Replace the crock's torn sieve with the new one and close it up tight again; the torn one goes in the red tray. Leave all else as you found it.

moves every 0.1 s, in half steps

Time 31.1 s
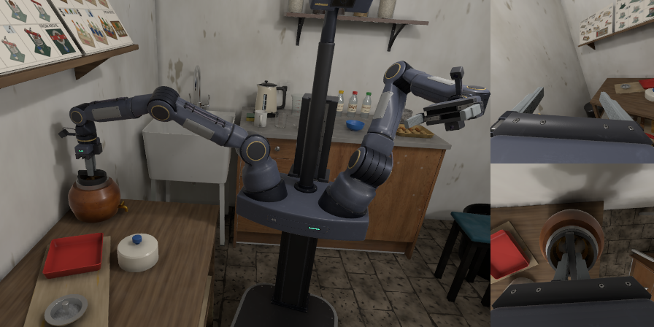C523 R365643539500600501497499600013e440567522 L609544430422507437445541573110e641539543

R503498499500418500500
R503498499498394499500
R503498499498382499500
R503498499500378500500
R503498499500378500500
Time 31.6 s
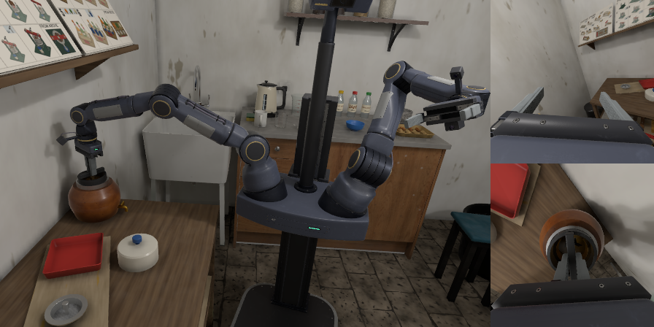C523 R365643539499600501416499554013e441565525 L609544430422507437445541573110e641539543

R503498499500380500500
R503498499500380500500
R503498499500376500500
R503498497500380500500
R503498497500378500500
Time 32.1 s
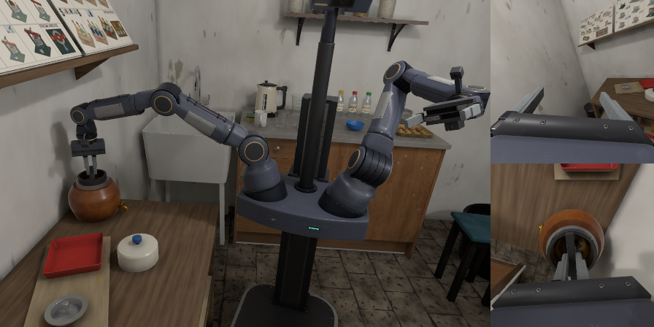C523 R365643539499600500413499451013e441564529 L609544430422507437445541573110e641539543

R505498498500380500500
R505498498501380498500
R505498498501380498500
R505498498500378500500
R504498500500378500500
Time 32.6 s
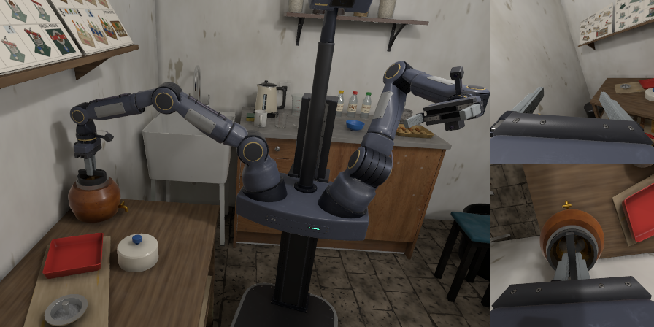C523 R365643539500600499502499400013e441564533 L609544430422507437445541573110e641539543

R504498500500380500500
R506498500500380500500
R506498500500380500500
R506498500500380500500
R506498500500384500500
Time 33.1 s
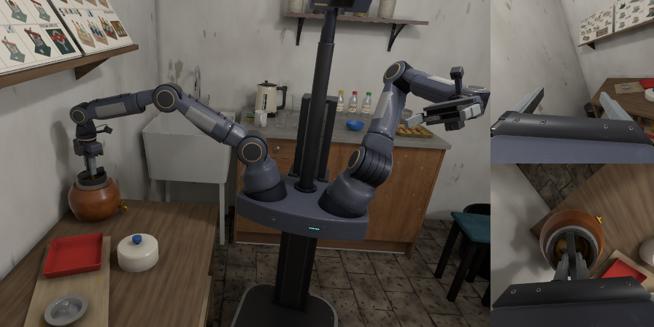C523 R365642538500600499588500453013e441564537 L609544430422507437445541573110e641539543

R504498500500406500500
R504498502500434500500
R504498502500464500500
hold
hold
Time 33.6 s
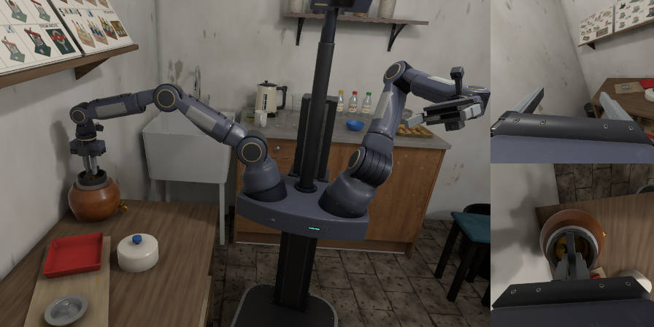C523 R365642538500600500600500492013e441565538 L609544430422507437445541573110e641539543

R504498502500502500517
hold
hold
hold
hold
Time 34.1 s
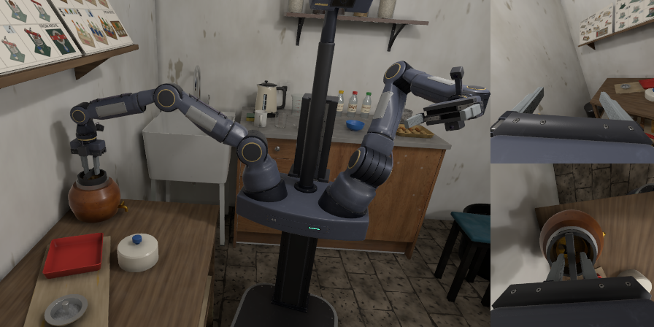C523 R365642539500600500600499492030e441565538 L609544430422507437445541573110e641539543

R503490499500504500500
R503478499500508500500
R503470499500526500500
R502474501500548500500
R502482501502574501500
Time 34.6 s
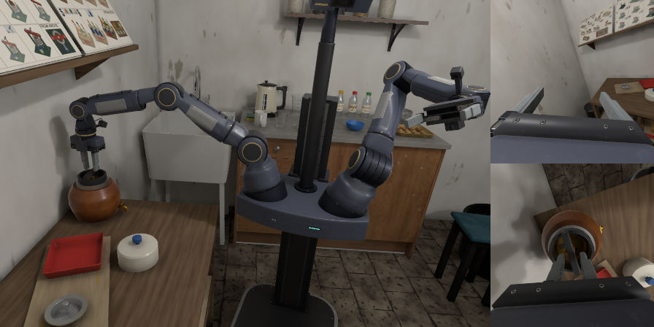C523 R365638539500600500594499467030e442563538 L609544430422507437445541573110e641539543

R502490501500600500500
R503496499500614500500
R503498499500618500500
R503498499500620500500
R502498501500622500500
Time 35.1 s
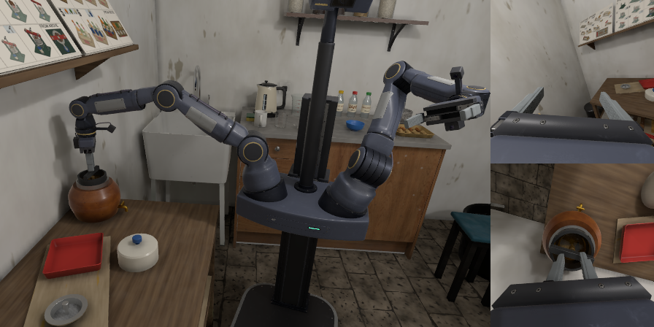C523 R365637538500600500522500402030e442563534 L609544430422507437445541573110e641539543

R502498501500620500500
R502498501500620500500
R503498499500618500500
R503498499500620500500
R503498499500618500500
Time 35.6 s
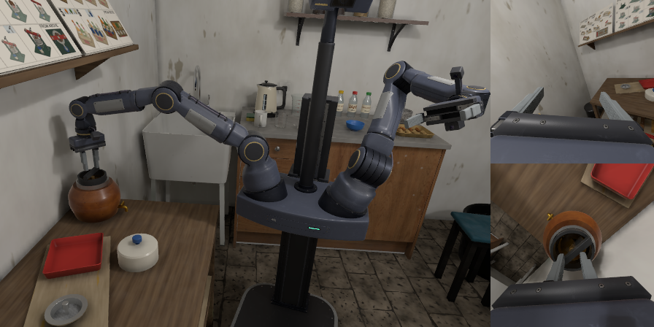C523 R365637538500600500425500433030e442563531 L609544430422507437445541573110e641539543

R502498501500622500500
R502504501500610500500
R502510501500588500500
R502520501500556500500
R503526499500534500470
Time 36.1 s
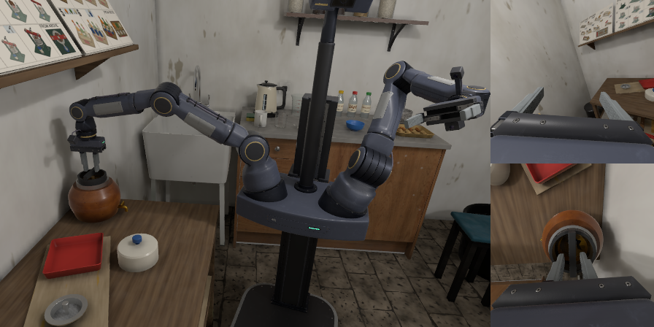C523 R365640539500600500400500504030e441564528 L609544430422507437445541573110e641539543

R503520499501516503500
hold
hold
hold
hold
hold
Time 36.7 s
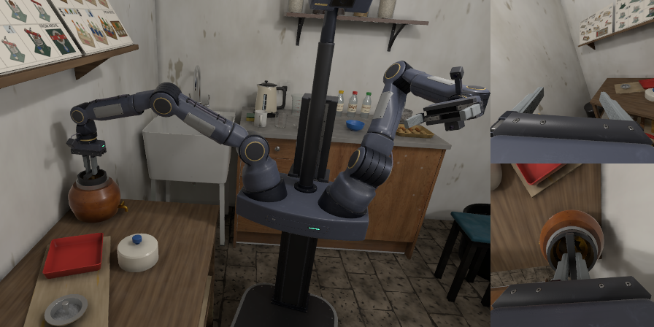C523 R365642539499600500400499509013e441564527 L609544430422507437445541573110e641539543

R504496500501484498500
R504496500501464498500
R504496500501434498500e499500517
R504496500500404500500
R504496502500384500500
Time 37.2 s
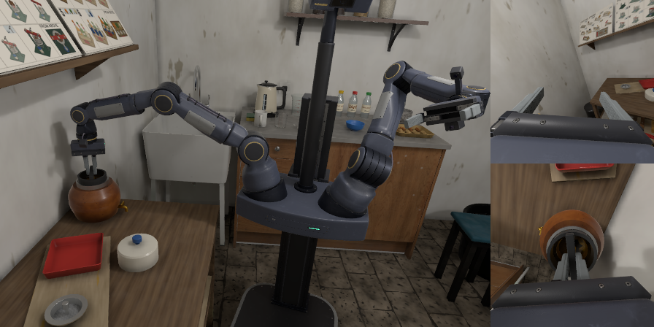C523 R365642539499600500406499466013e441564530 L609544430422507437445541573110e641539543

R504496500500382500500
R504494500501380498500
R504494500501382498500
R504494500500380500500
R504494500500380500500
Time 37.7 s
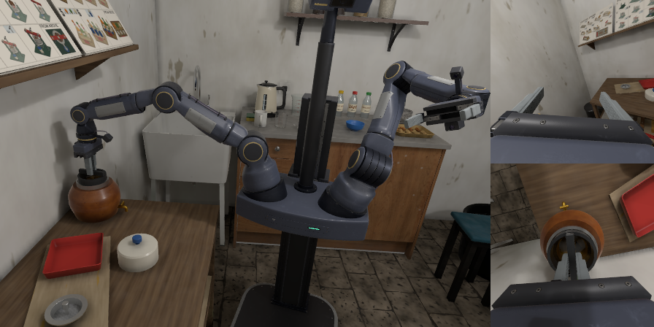C523 R365642539500600499493499400013e441564534 L609544430422507437445541573110e641539543

R503494499500382500500
R503494499500382500500
R503492499500382500500
R504492500500380500500
R504492500500380500500
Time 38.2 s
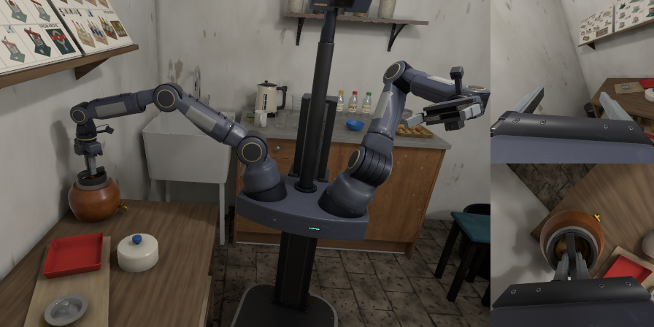C523 R365642539500600499584500445013e442564537 L609544430422507437445541573110e641539543

R504492500500382500500
R504492500500398500500
R504492500500420500500
R504492500500452500500
R503494499500480500500
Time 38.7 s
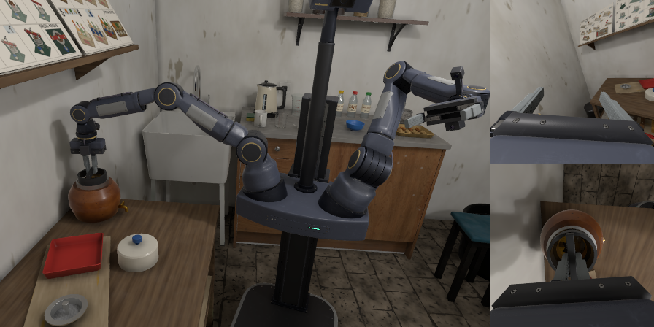C523 R366641539500600500599500512013e442564540 L609544430422507437445541573110e641538543

hold
hold
R502496501500500500500
R504478502
R507460499
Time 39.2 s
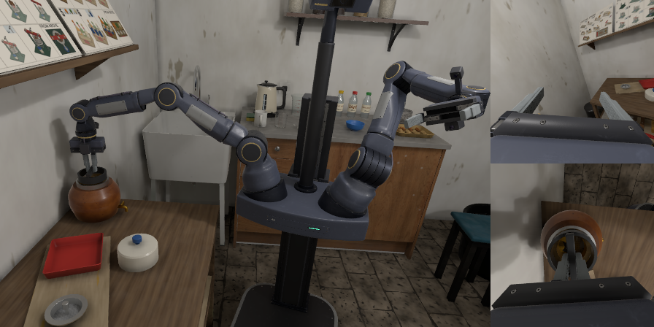C523 R366639539501600500599499512013e442564540 L609544430422507437445541573110e641539543

R526448485
R553448472500498500500
R586468456500494500500
R607496443500492500500
R621512436500490500500
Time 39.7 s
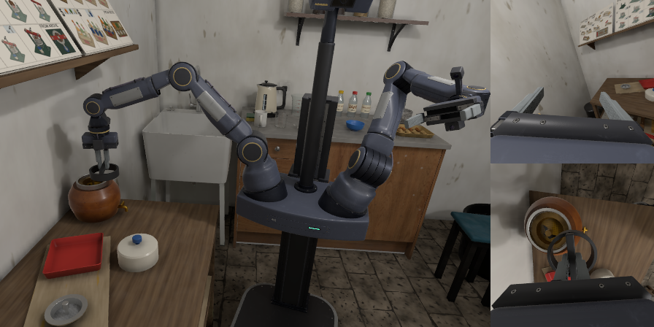C523 R384632529500600500599500516013e454547538 L609544430422507437445541573110e641539543

R621518436501488498500
R616532441501486498500
R609552442500484500500
R592578452500484500500
R572598463501484498500
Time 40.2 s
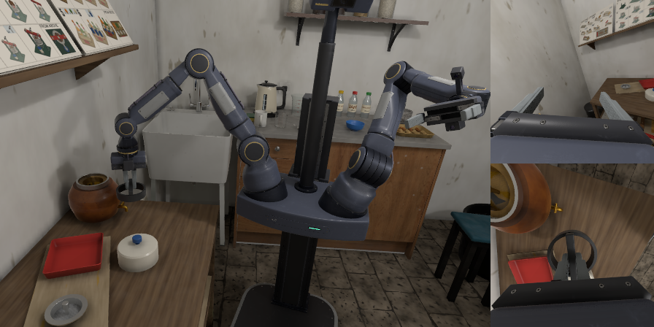C523 R411646515500600501596500529013e467536536 L609544430422507437445541573110e641539543

R547614476501486498500e455536494
R525616487500490500500
R509602495
R503586499497498501500
R502564501
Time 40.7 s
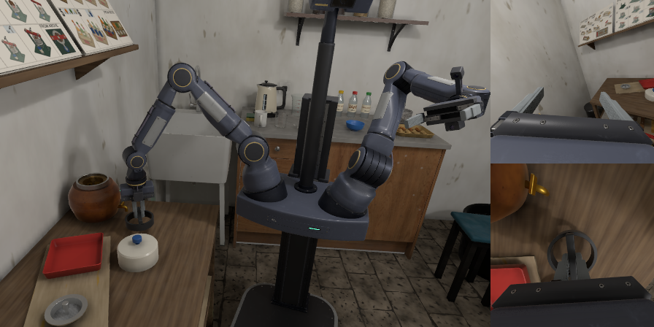C523 R415673512500600500594500535013e453547533 L609544430422507437445541573110e641539543

R502542501500498500500
R500528500
R500520500
R502512501
hold
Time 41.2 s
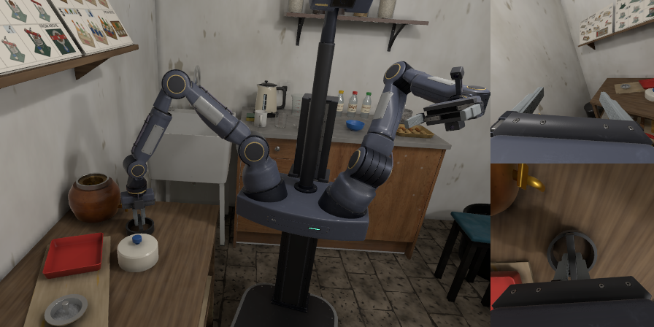C523 R415679512500600500593500536013e449552532 L609544430422507437445541573110e641539543

hold
R502498501
hold
R500498500
hold
R500498500500500500523
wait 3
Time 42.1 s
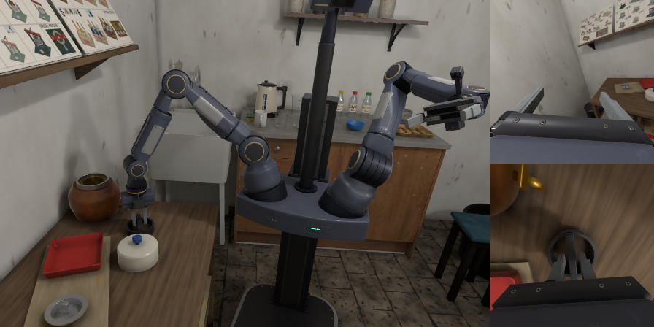C523 R415679512500600500593499536027e449552532 L609544430422507437445541573110e641539543

hold
hold
R503492499
R502476501
R502452501501500503500
R502426501501498503500
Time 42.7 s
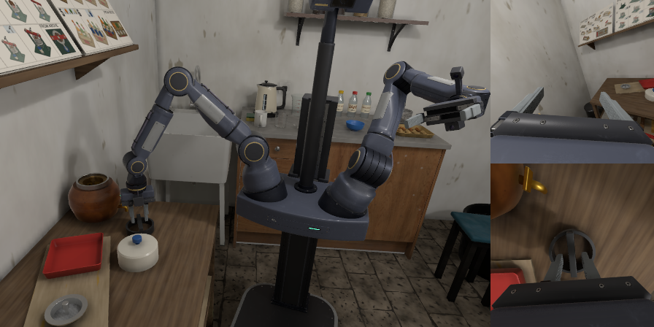C523 R415674512500600501593500536036e452549533 L609544430422507437445541573110e641539543

R497406501504492506500
R488386508509484510500
R471382516515474517500
R449390528520464524500
R424406542526456526500
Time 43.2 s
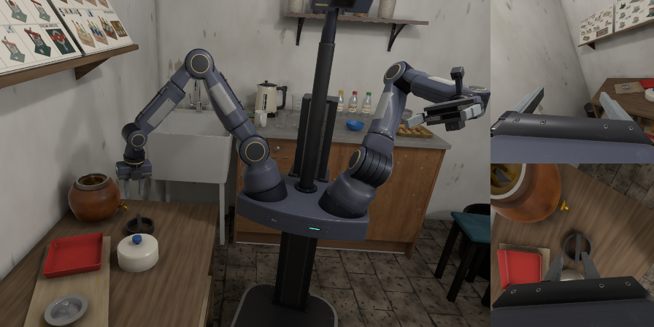C523 R409647515487599509585507552036e468535535 L609544430422507437445541573110e641539543

R404430553530456526500
R390452560531458524500
R386470560528464521500
R387480561526472515500
R396490556521480513500
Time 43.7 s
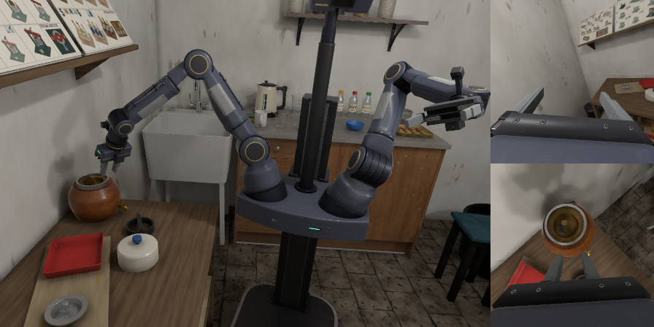C523 R382635530463590524561504579036e465537534 L609544430422507437445541573110e641539543

R411498547516484509500
R429508539
R450516526503496503500
R471520516
R489516506
